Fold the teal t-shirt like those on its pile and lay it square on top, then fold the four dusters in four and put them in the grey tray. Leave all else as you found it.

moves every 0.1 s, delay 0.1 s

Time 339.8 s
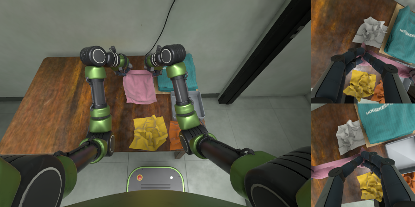C560 R501643380498592538598510481000t500492646i512504647m488505647e542643289 L462643380499592539595489528000t500508646i512495647m488495647e446647286 E500560

hold
hold
hold
hold
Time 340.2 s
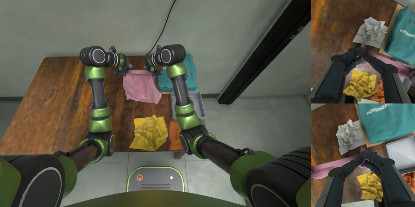C561 R501647379498592538598510483000t500492646i512504647m488505647e544647288 L462647378499592539595489529000t500508646i512495647m488495647e448651284 E500560

R501499499 L501499499
hold
hold
hold
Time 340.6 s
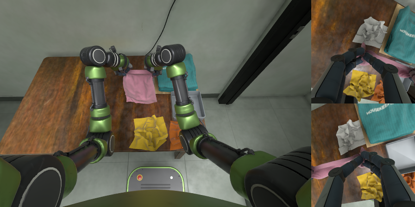C560 R501643380498592538598510481000t500492646i512504647m488505647e542643289 L462643380500592539595489528000t500508646i512495647m488495647e447647286 E500560

hold
hold
hold
hold
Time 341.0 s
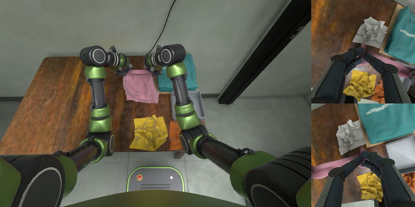C560 R501643380498592538598510481000t500492646i512504647m488505647e542643289 L462643380500592539595489528000t500508646i512495647m488495647e447647286 E500560

hold
hold
hold
hold
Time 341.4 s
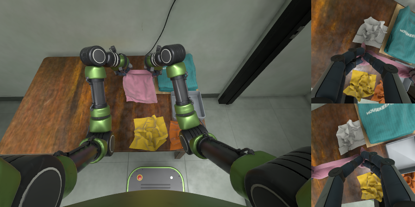C560 R501643380498592538598510481000t500492646i512504647m488505647e542643289 L462643380500592539595489528000t500508646i512495647m488495647e447647286 E500560

hold
hold
hold
hold
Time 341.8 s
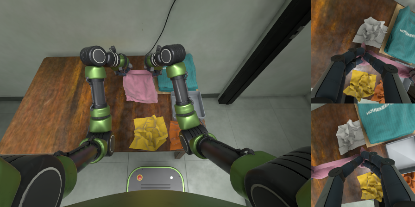C560 R501643380498592538598510481000t500492646i512504647m488505647e542643289 L462643380500592539595489528000t500508646i512495647m488495647e447647286 E500560

hold
hold
hold
hold
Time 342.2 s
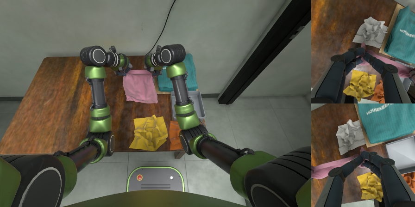C560 R501643380498592538598510481000t500492646i512504647m488505647e542643289 L462643380500592539595489528000t500508646i512495647m488495647e447647286 E500560

hold
hold
hold
hold
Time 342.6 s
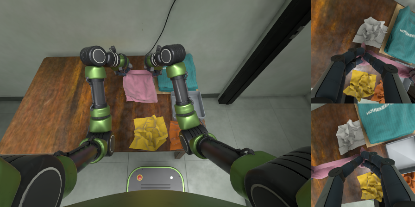C560 R501643380498592538598510481000t500492646i512504647m488505647e542643289 L462643380500592539595489528000t500508646i512495647m488495647e447647286 E500560

hold
hold
hold
R500499503 L499499503
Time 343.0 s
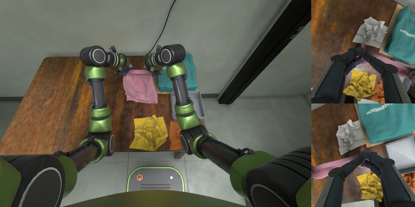C560 R501643380498592538598510481000t500492646i512504647m488505647e542643289 L462643380500592539595489528000t500508646i512495647m488495647e447647286 E500560

R498498507 L497498508500501500500
R497497514499500499500 L496497514499501500500
R495497518 L494497519499502501500
R495497522498500499500 L494496522499502501500
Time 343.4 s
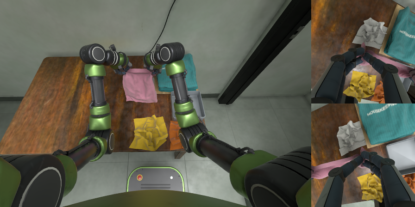C560 R500643384499593538598509481000t500492646i512504647m488505647e541641292 L461642384500592538596489527000t500508646i512495647m488495647e446645289 E500560

R494497524 L493497524499502501500
R495497524 L494497524499502501500
R496497523 L495498523499502501500
R498498522500499499500 L497499522500502501500
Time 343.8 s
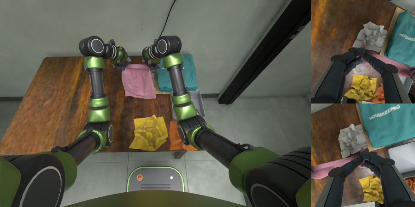C561 R498646389499593536598508483000t500492646i512504647m488505647e541642296 L459646389499593537596490527000t500508646i512495647m488495647e447646292 E500560

R500499521 L499499520500502501500
R501501520500499500500 L500501520500502501500
R501503519500498500500 L500503518500502501500
R502505517 L500505517
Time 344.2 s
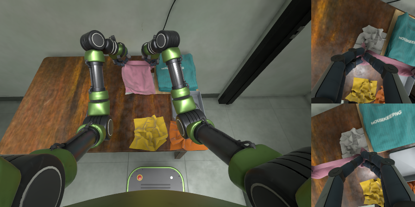C561 R497646396499593536598507484000t500492646i512504647m488505647e540638301 L458647396499593536597491524000t500508646i512495647m488495647e446642297 E500560

R502506514500498500500 L500506514500501501500
R501507509 L500506509
R501508503 L500507503
R501508496 L500508496500500501500
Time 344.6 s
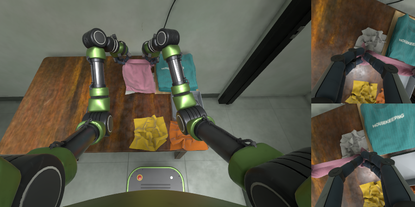C561 R497649401498593535599507486000t500492646i512504647m488505647e540635304 L458649400499593536597492523000t500508646i512495647m488495647e446640300 E500560

R501509490 L501509490
R501510485499500500500 L501510485499500500500
R501512481498500501500 L501511481498500500500
R501512479 L500512479
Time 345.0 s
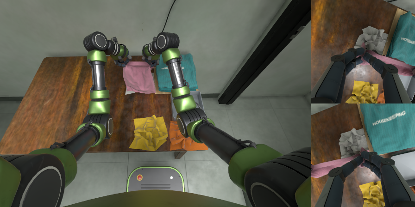C561 R497652397498594535599508486000t500492646i512504647m488505647e540638301 L458652397499594535597492523000t500508646i512495647m488495647e446642297 E500560

R501513478498500501500 L500512478498500500500
R501512478498500500500 L500513478498500500500
R501513478498500500500 L500513478498500499500
R501513477498500500500 L500514477
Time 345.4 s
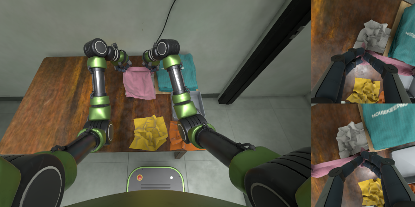C560 R498652392498594533598508484000t500492646i512504647m488505647e540638297 L459652392500594533597493522000t500508646i512495647m488495647e445642294 E500560

R501515477498500500500 L500514477498500499500
R501515477498500500500 L500515477498500500500
R501516477498500500500 L500515477498500500500
R501517477498500500500 L500516477498500500500
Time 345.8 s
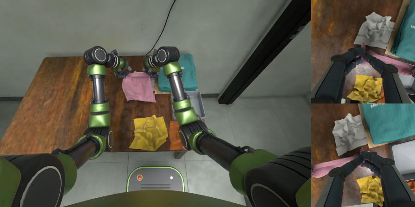C561 R497660385497595531599508485000t500492646i512504647m488505647e543645292 L459661384500595531597492523000t500508646i512495647m488495647e446649287 E500560

R501518477498500500500 L500518477498500500500
R501519477497500500500 L500519478497501500500
R501519478 L500520478
R501520479497500500500 L501520478497501501500
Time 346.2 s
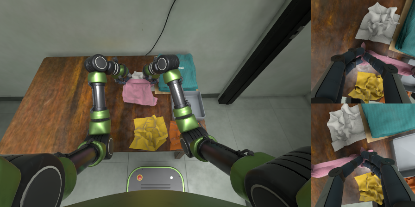C560 R498662379498596529598507484000t500492646i512504647m488505647e543645286 L459662380501596529597493522000t500508646i512495647m488495647e445648283 E500560

R501521479497500499500 L501521479
R501521479 L501521479497501501500
R501521479497500499500 L500521480497501501500
R501521479 L500520479
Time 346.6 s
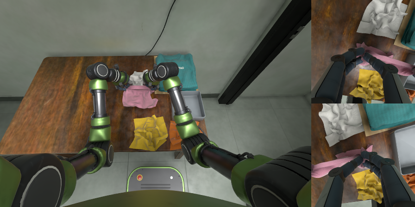C560 R498669373498597526598506484000t500492646i512504647m488505647e544647281 L459669373500596526598494521000t500508646i512495647m488495647e446651276 E500560

R501521479497500499500 L500521479497500501500
R501521480497499499500 L500521480497500500500
R501521480 L500521480497501500500
R501520482497499500500 L500520482497501500500
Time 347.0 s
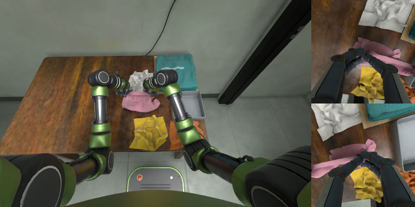C560 R497677366499597523599505484000t500492646i512504647m488505647e546650274 L459677366500597523598495520000t500508646i512495647m488495647e446653269 E500560

R501519483497499500500 L500519483497501501500
R501518486498498500500 L500518486
R501517488498498499500 L500517487498501501500
R501516490498498499500 L500515490498502501500
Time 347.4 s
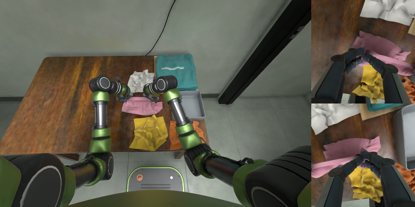C560 R498682362499598520599504485000t500492646i512504647m488505647e547651271 L459682362500598521598496520000t500508646i512495647m488495647e446654265 E500560

R501513492 L500513492
R501510494 L500510494498502500500
R501507496499499500500 L500508496499502500500
R500504497
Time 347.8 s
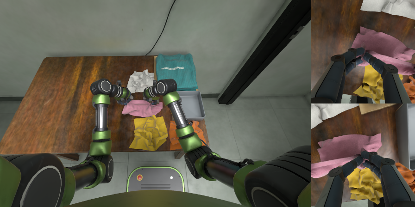C560 R498687360499598519599503487000t500492646i512504647m488505647e548652269 L459687360500598518598497517000t500508646i512495647m488495647e446654263 E500560

hold
L500500499
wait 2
R501495501 L500495500
R501490502501501500500 L500490502501499500500
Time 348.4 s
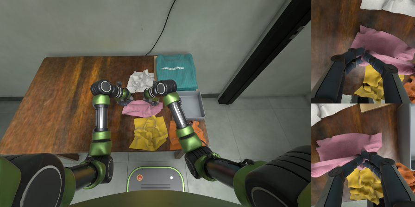C560 R497687359499598518599503487000t500492646i512504647m488505647e548652269 L458687359500598518599497517000t500508646i512495647m488495647e446654263 E500560

R500484504502501500500 L499484504502499500500
R499480506503501500500 L498479506503499499500
R497475508503501500500 L496474508503498499500
R495471510503501501500 L494471509503498499500
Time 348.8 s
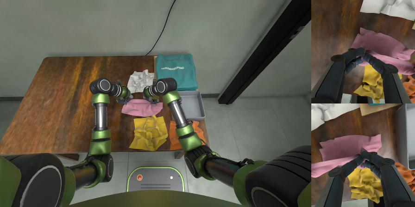C560 R497684361499598520599504487000t500492646i512504647m488505647e547652270 L458684361500598520598496517000t500508646i512495647m488495647e446654264 E500560

R493468511503501501500 L492469511504498499500
R491468512504500501500 L490468512504498499500
R490468512504500500500 L489468513504498499500
R488469513504500500500 L487468513504498500500
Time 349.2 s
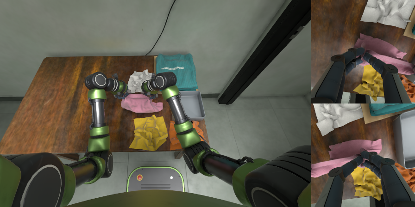C560 R495675364498597523599505486000t500492646i512504647m488505647e545650274 L456675364501597524598494519000t500508646i512495647m488495647e445653268 E500560

R487469514504500500500 L487469514504498500500
R487470515 L485470514503498500500
R485470515503500500500 L484470515503497500500
R483470516503499500500 L481470516504497500500
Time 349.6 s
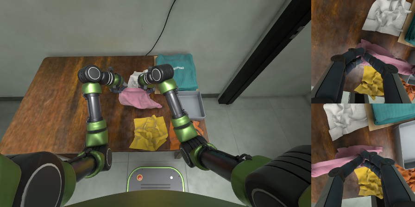C561 R491668368498596527599506488000t500492646i512504647m488505647e542651280 L452668367501596528597493523000t500508646i512495647m488495647e445655273 E500560

R479468517504499500500 L478469516504497500500
R475468518504498500500 L473468517504497501500
R471467518504497500500 L470467518504497501500
R469468519503496499500 L466468520504497501500
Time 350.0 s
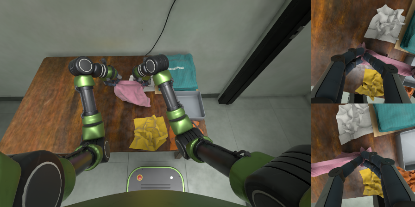C561 R485660373498595530599506489000t500492646i512504647m488505647e538648286 L446660372500595531596492525000t500508646i512495647m488495647e442653278 E500560

R467470520503496499500 L465470520
R467474520503496499500 L464473520503498501500
R467479519503495500500 L465478519503497501500
R468483519503495500500 L466484519
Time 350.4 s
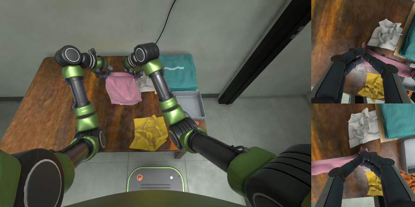C561 R474650379497594533600505493000t500492646i512504647m488505647e531640294 L435650379499594535596491527000t500508646i512495647m488495647e437649286 E500560

R470489518502496500500 L467489518502497500500
R471494518502496500500 L469494519501497500500
R471499519502496500500 L469498519501497499500
R471501520502496500500 L469501520
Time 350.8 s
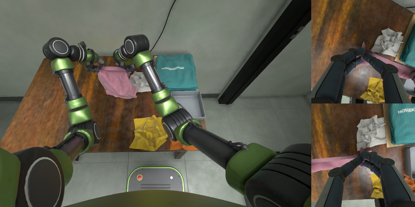C561 R464646385496594535600505499000t500492646i512504647m488505647e525633299 L424646385498593536595490530000t500508646i512495647m488495647e432645292 E500560

R471502519501496500500 L469502519501497499500
R473503517501496500500 L472503517
R478504514 L477504514
R485505510501498500500 L483504510500498500500
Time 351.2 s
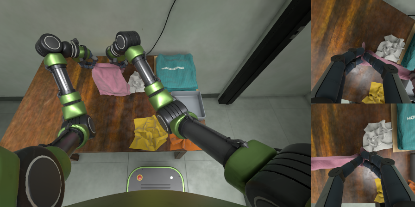C561 R454647391494593536600505503000t500492646i512504647m488506647e520626304 L415647391498593537594489532000t500508646i512495647m488495647e428641296 E500560

R492506504 L490506504
R497507499 L495507498
R500511492 L499510492
R502513487499500500500 L500512487499500500500
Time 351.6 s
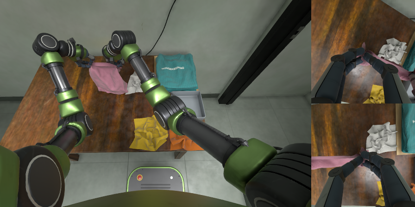C561 R450648394494593536600505505000t500492646i512504647m488506647e518623305 L410648393498593537593489534000t500508646i512495647m488495647e426639297 E500560

R502515483498500500500 L501515483
R502516481 L501516481498500499500
R502517480498500500500 L501516480
R502517479497500500500 L501516480498500500500
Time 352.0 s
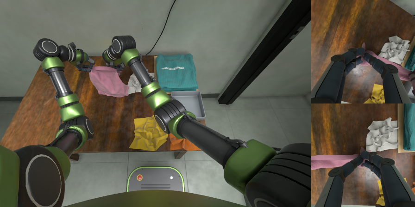C561 R450653389494593535600505505000t500492646i512504647m488506647e519628302 L410653388499594535593488534000t500508646i512495647m488495647e427643292 E500560

R503516478 L501515479498500500500
R503516477497500500500 L501516477
R503516476497500499500 L501516476498499501500
R502517476497500499500 L502517475497499501500
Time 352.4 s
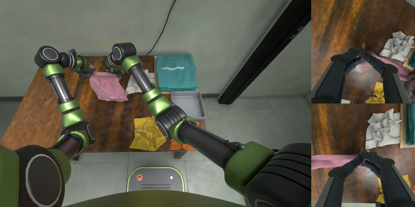C561 R450658383493594533600505505000t500492646i512504647m488506647e520632298 L410658382499594534593489534000t500508646i512495647m488495647e428646287 E500560

R502518475497500499500 L502517475
R502520475497500500500 L502518475497500501500
R502521475497500500500 L501520475
R502523475497500500500 L501522475497501500500
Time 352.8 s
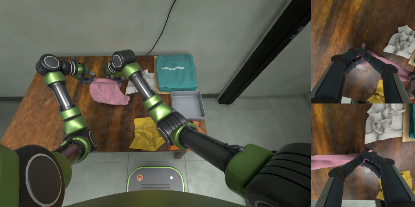C561 R450664375494595530600505505000t500492646i512504647m488506647e522636293 L410664375498595531593490535000t500508646i512495647m488495647e430650281 E500560

R502524474497500499500 L501524475
R502525474 L501525474497501500500
R502527473497501499500 L501526474497501500500
R502527474 L501527473497502500500
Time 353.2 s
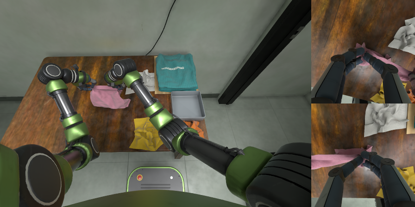C561 R450670369494596527600505505000t500492646i512504647m488506647e523640289 L410670369498596529593491535000t500508646i512495647m488495647e432652276 E500560

R502527473497501499500 L501526473497502500500
R502527472 L501526472
R502526471498500499500 L502526471497501501500
R503527470498500499500 L502526471497501501500
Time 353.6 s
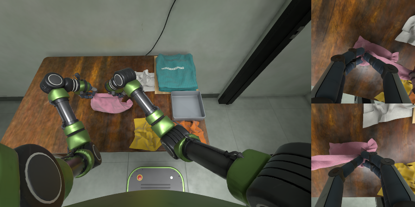C561 R450678361495597525600504504000t500492646i512504647m488506647e525644284 L410678361499597526594492533000t500508646i512495647m488495647e435655269 E500560

R502526470498500499500 L502526470
R502527469497500499500 L501526470497501501500
R502526469 L501525469498502501500
R502525470498500499500 L501524470497502501500
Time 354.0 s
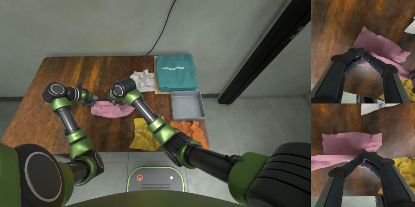C561 R450687351496597522600503504000t500492646i512504647m488506647e529649277 L411688351499597523594493532000t500508646i512495647m488495647e439658260 E500560

R502524470498500499500 L501523470
R502522471497500499500 L501521471497501501500
R502520472 L501520472497501501500
R502519472497500499500 L501519473497502501500
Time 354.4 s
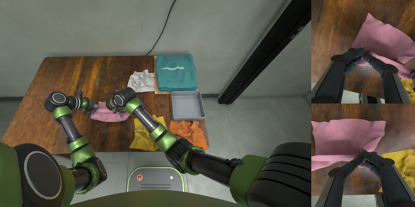C561 R450694342497598520600502504000t500492646i512504647m488505647e531651272 L411695342499598521595495531000t500508646i512495647m488495647e442659254 E500560

R503518473 L501517474497502501500
R502517474497501499500 L501516474
R502515476 L501513477497501500500
R502512479498501499500 L501511479
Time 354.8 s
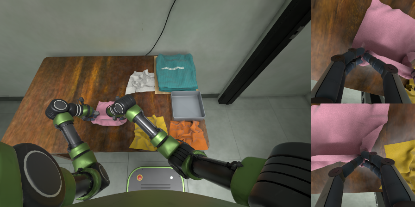C561 R450700335498598517600501503000t500492646i512504647m488506647e533653268 L411700334498598518596496529000t500508646i512495647m488495647e445660249 E500560

R503510483498500499500 L501508484498501500500
R502507486 L501507487
R502505491499500499500 L501504492499501501500
L501502495
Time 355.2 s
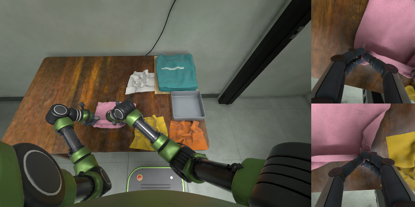C561 R450703330499599515600501503000t500492646i512504647m488506647e535654266 L411703329499599516596496528000t500508646i512495647m488495647e447660247 E500560

hold
hold
hold
R503497500500502500500 L502496499500501500500
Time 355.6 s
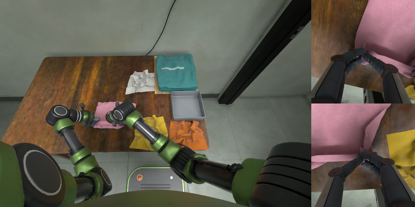C561 R450703329499599515600500503000t500492646i512504647m488506647e535654265 L411703329499599516596497528000t500508646i512495647m488495647e447660247 E500560

R504493501500503500500 L502491500501502501500
R505488503501505501500 L503486502501503501500
R505485505501507501500 L504483505502504502500
R506483509502508501500 L505481508502505501500
